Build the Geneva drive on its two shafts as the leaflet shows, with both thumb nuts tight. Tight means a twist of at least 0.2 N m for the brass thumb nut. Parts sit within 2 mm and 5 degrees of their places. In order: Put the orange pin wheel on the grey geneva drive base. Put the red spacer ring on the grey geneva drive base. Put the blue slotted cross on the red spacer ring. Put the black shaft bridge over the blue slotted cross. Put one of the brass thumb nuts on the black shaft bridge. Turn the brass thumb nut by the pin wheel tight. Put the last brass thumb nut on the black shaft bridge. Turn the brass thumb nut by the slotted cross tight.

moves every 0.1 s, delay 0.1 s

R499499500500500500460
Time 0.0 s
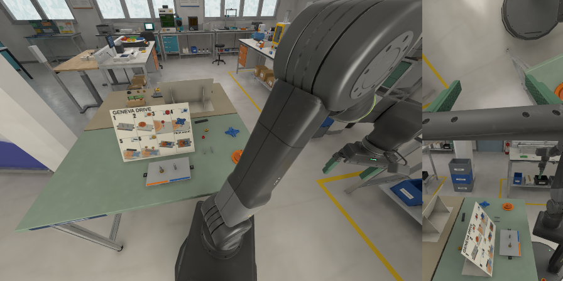C544 R617610317500600500402500519110e535512298

R491502507500500500460
R479508518500500500460
R469512527500500500460
R463513532500501500462
R461514534
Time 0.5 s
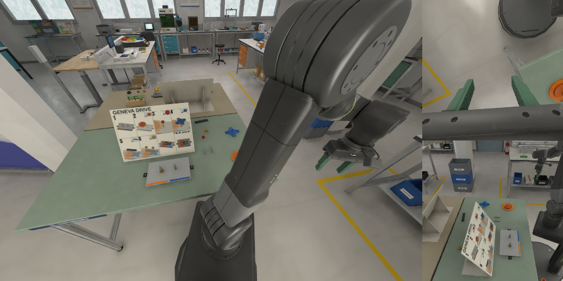C544 R608614326500600500402500520053e532512299

R461515535
R461515535
R460515535
R460515535501501500500
R461516535
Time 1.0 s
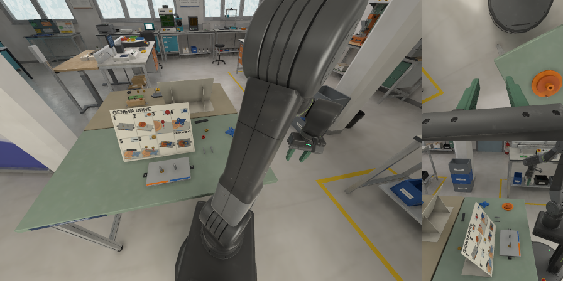C544 R587623345500600499402500520044e525511302

R461516534
R461515535
R461515535
R461515535
R462518534500501501500
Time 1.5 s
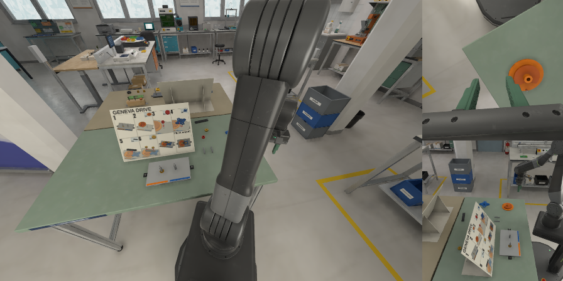C544 R566631364501600500402501521044e522512309

R463522533
R466526531
R470528527
R477526521501501500500
R484521515
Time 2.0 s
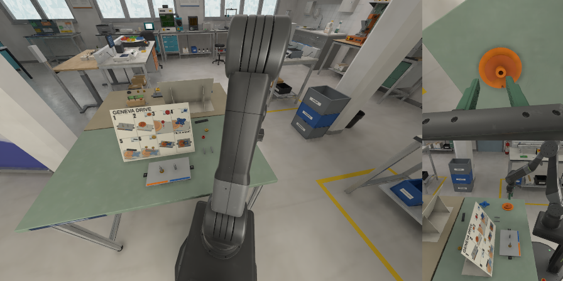C544 R548645380500600499402500522044e519516325

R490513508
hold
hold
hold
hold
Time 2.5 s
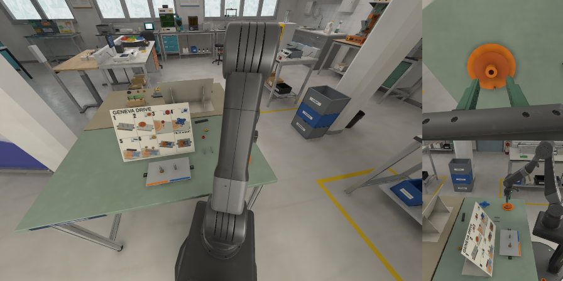C544 R545649384500600500403500523044e518519331

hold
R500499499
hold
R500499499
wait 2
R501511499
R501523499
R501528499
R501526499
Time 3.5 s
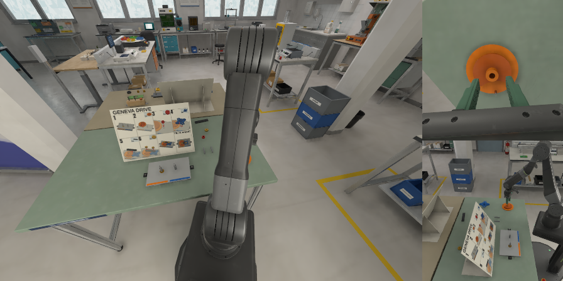C544 R545656384500600500403500523044e519521335

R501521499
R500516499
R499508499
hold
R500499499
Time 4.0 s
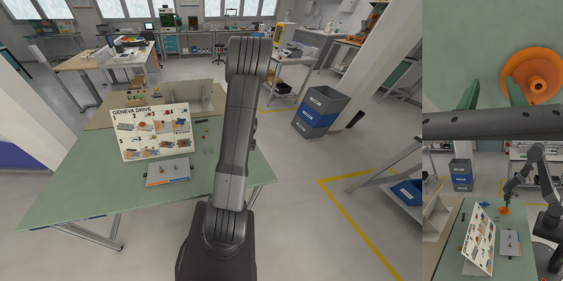C544 R546664383500600500403500523044e521526343

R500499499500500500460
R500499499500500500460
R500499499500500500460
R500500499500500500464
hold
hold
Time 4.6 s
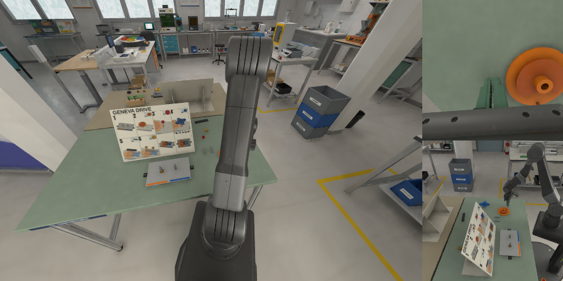C544 R546664383500600499403500523000e521526343

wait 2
R496491500501500500540
R491482502501500500540
R481478505500500500540
R473481509500500500540
R467489510
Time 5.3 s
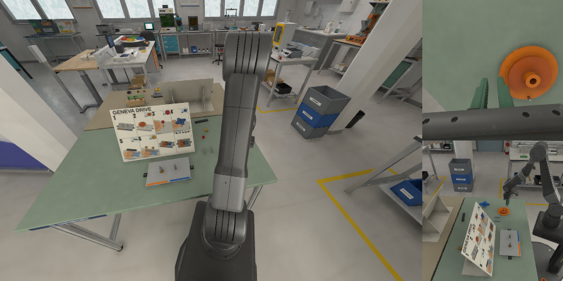C544 R541658385500600500403500523026e518523339

R467497510
R473501508
R481501506
R490500503
hold
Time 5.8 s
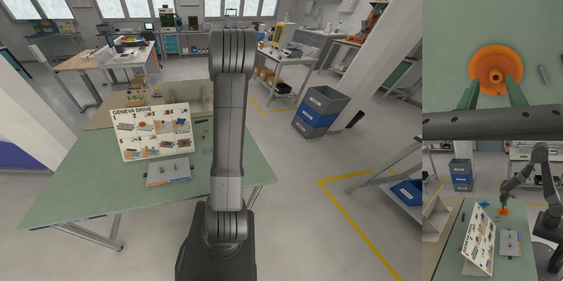C544 R527656390500600500403500523044e510522338

hold
hold
R500508499
R500517499
R500519499
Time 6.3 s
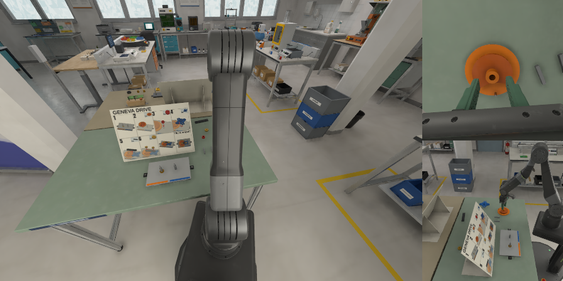C544 R526658390500600500403500523044e510523340

R500515499
R500509498
hold
hold
R500499499500500500460
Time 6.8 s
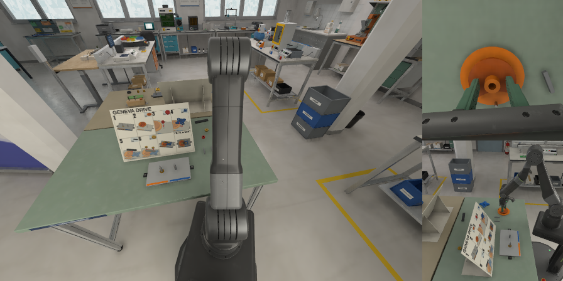C544 R526664390500600500403500523044e510526345

R500499499500500500460
R500499499500500500460
hold
R501500499500500500460
hold
R500500499
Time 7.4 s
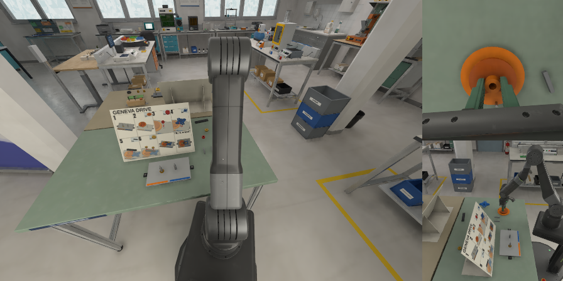C544 R526664390500600500403500523025e510526345

hold
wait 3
R500487499
R500473499500499500500
R498461499500492500500
R494456498500484500500
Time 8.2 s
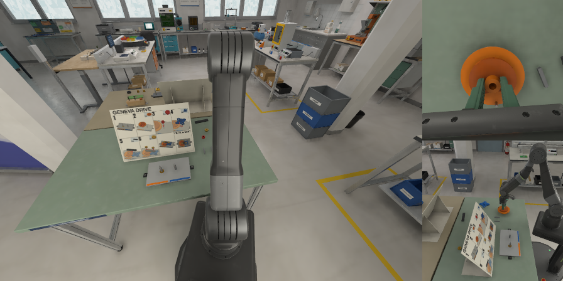C544 R526657390500600500402500521025e510524340

R481460493500481500500
R467470487500481500500
R456485484500481500500
R451496483500481500500
R450501482500480501500
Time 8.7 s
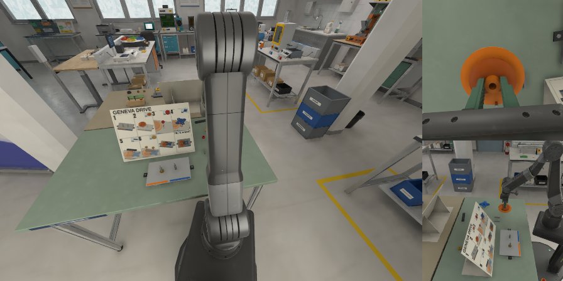C544 R510642385501600500401501486025e505515323

R449501481500480501500
R449502481500481501500
R449502481500481501500
R449502482500481501500
R449501482500481500500
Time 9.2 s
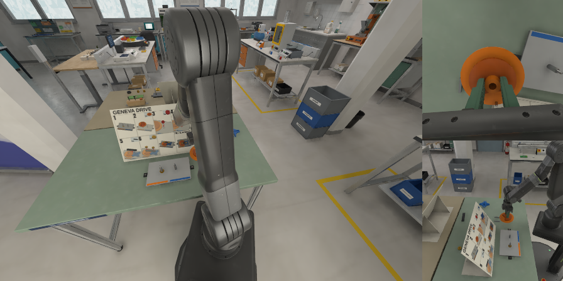C544 R483643375500600500413500451025e495514317

R449501482499481500500
R449502482499480501500
R449502482500480501500
R449502482500481501500
R449501482500481501500
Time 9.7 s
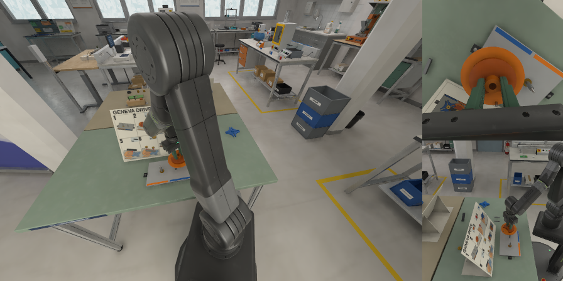C544 R455644366501600500436501423025e485515313

R451501483500481501500
R458501485500481501500
R467501488499480501500
R482501493499475501500
R494500498500470500500
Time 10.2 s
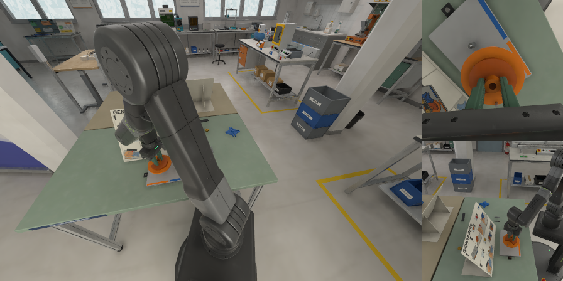C544 R433645358500600500470500405025e474518311

R500499500500468500500
R501499500500471500500
R501500500500482500500
hold
hold
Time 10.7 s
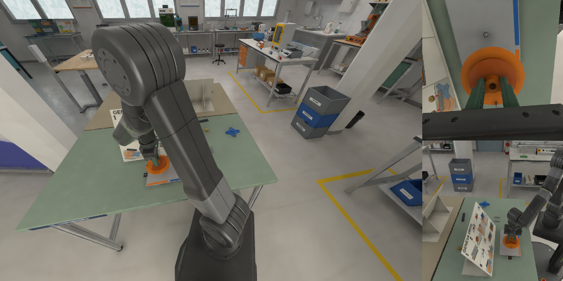C544 R432645358500600500515500401025e473518311

hold
hold
hold
R502499500
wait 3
R502505501
R503511502500502501500
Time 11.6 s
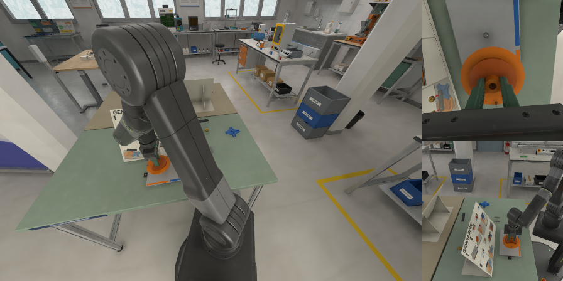C544 R432645358500600500515500401025e473518311

R503513502
R502512500
R501510500
R500507500
R501505500
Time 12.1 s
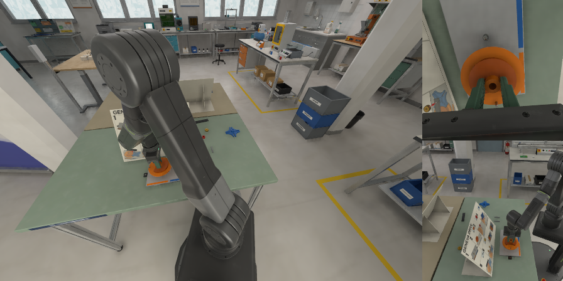C544 R433651359500600500513500401025e469520314

R501505499
hold
hold
hold
R501506500
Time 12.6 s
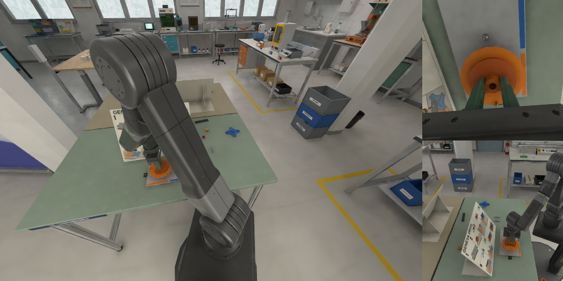C544 R433654359500600500513500401025e468521315

R501513500
R501515499
R501513499500500500512
R501508499
hold
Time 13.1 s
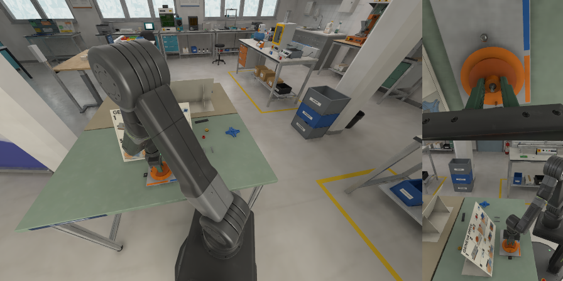C544 R433660359500600500513500401025e464524318

hold
hold
hold
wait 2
R501488500
R502476500500500500503
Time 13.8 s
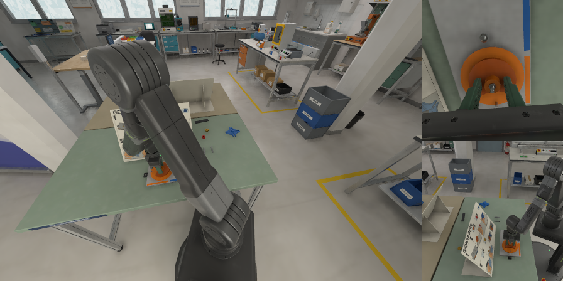C544 R433660359500600500513500401037e464524318

R506467502
R513465506
R527477513
R540492519
R546501522
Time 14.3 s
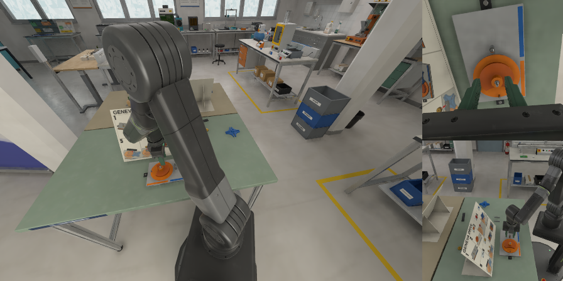C544 R441646363500600500513500401040e475518313

R547503522
R547505522
R547505522
R547504523
R546504525501501500500
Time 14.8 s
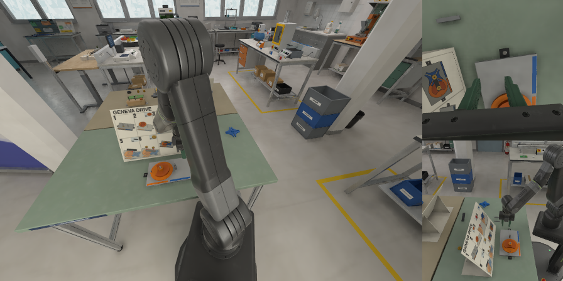C544 R466648375499600499513499401040e485517320

R544504528501501501500
R541503531500500502500
R536501536499500504500
R529500540499500506500
R518498545499500508500
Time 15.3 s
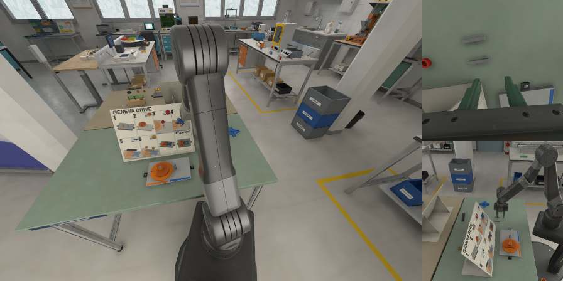C544 R488649392494600498512499401040e493520331

R508496548498500510500
R502499549498500510500
R499504549499500509500
R498510545499501507500
R499515539500501504500
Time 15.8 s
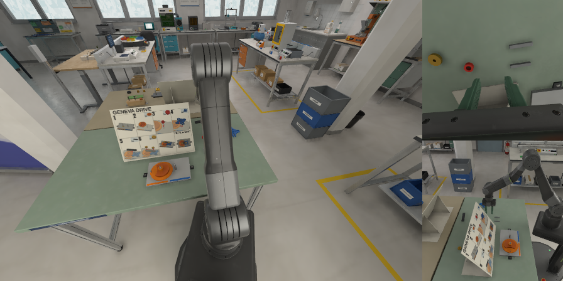C544 R491650418477597495513498401040e499530349

R500515529
R500512519
R500506508
R500502502
hold
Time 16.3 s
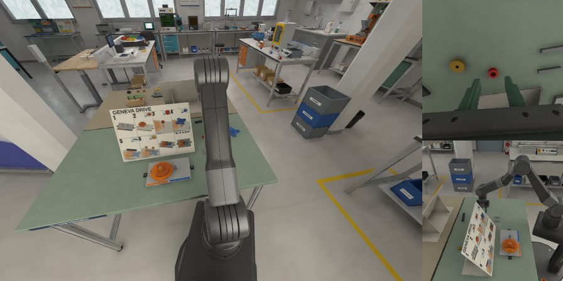C544 R490656430475597495512498401040e499540361

hold
hold
hold
R500498498
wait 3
R497508498
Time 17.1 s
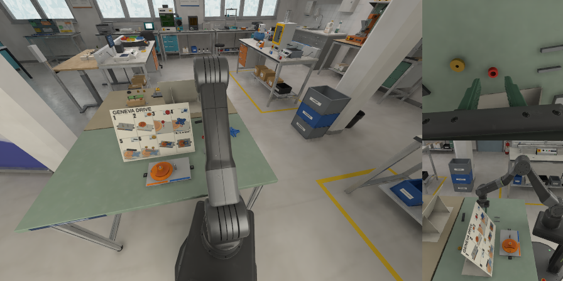C544 R490656430475597495512498401040e499540361

R494516497
R493520497
R495518497
R496516497
R497512498
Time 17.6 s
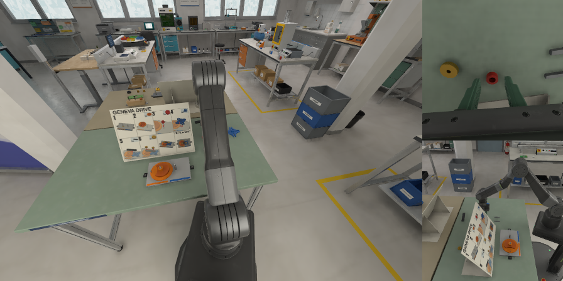C544 R487665429475597495512498401040e497543364

R498506499
hold
hold
R501499499500500500460
hold
hold
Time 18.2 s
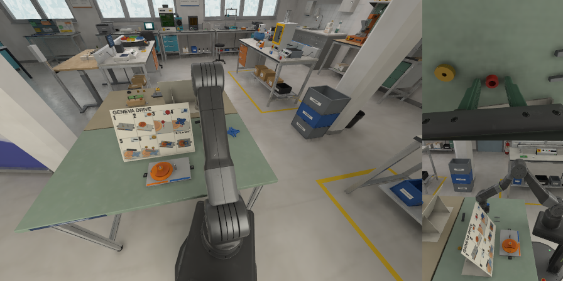C544 R487668429475597495512498401040e497545365

hold
hold
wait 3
R504487500
R507474500
R510462499
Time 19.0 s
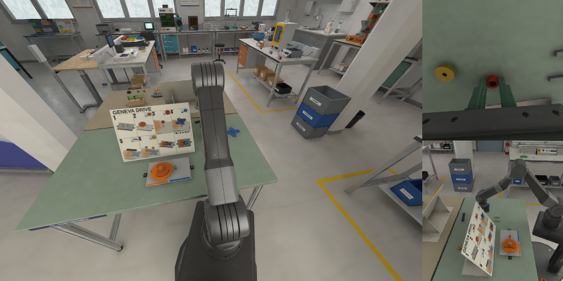C544 R487666429475597495512498401021e497544364

R512457496
R513461482
R511470465
R506483454500499501500
R500494448
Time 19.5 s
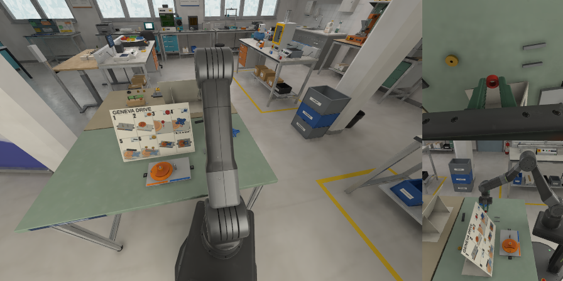C544 R493647421475597496512499401021e501531351

R491500448
R482501450
R473501453499499499500
R468501456
R464502459500499500500
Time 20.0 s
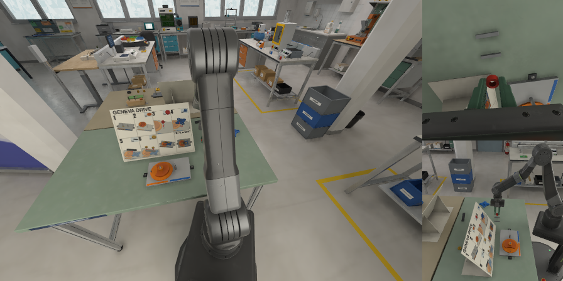C544 R486646395475597495513498401021e499521334

R462502461500499501500
R461502463
R461502464
R461502465
R464501467500499500500
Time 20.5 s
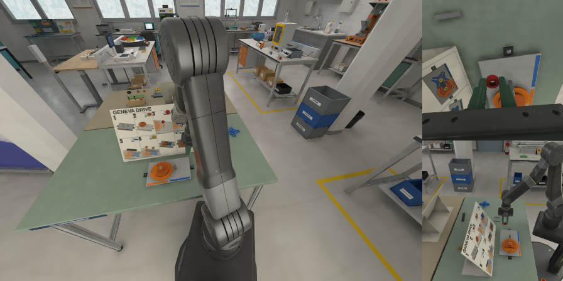C544 R465647375475597495514498401021e491516322

R471501473
R479501481
R489500490
hold
hold
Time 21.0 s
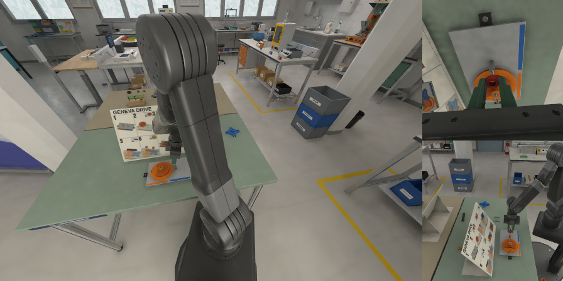C544 R451648363475597495515498401021e486515316

hold
hold
R500500499
R500503499
R500509499
R500513500
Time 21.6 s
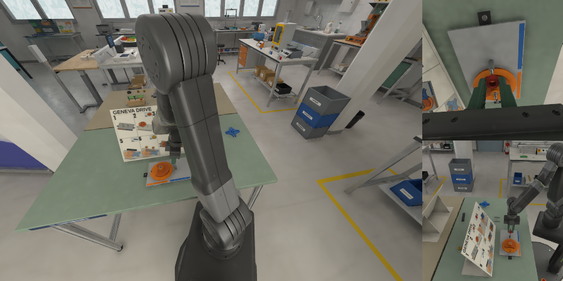C544 R451648362475597494515498401021e486516316

R500514500
R500511500
R501508500
R501506499
R501506499
